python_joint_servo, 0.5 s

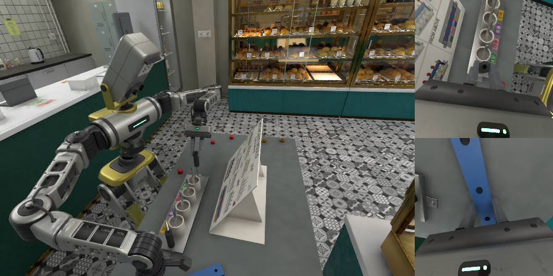R joints 84 56 -94 78 -92 81 -28, 501 -374 863, 0 0 -100, 76 -65 0, 35. L joints 87 58 -78 135 -87 61 5, 342 69 1007, 17 -58 -80, -96 -29 0, 22. Torso joints 384. Base. Camera 783 -521 1529, -46 72 -52, 86 51 -6
right.servo_j([1.468, 0.986, -1.638, 1.361, -1.598, 1.412, -0.481])
right.gripper.move(0.035)
left.servo_j([1.512, 1.007, -1.359, 2.357, -1.526, 1.062, 0.086])
left.gripper.move(0.022)
torso.move(0.384)
base.move(0.000, 0.000, 0.000)

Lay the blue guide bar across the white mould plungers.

right.gripper.move(0.021)
left.servo_j([1.362, 1.018, -1.449, 2.363, -1.728, 0.963, 0.071])
left.gripper.move(0.009)
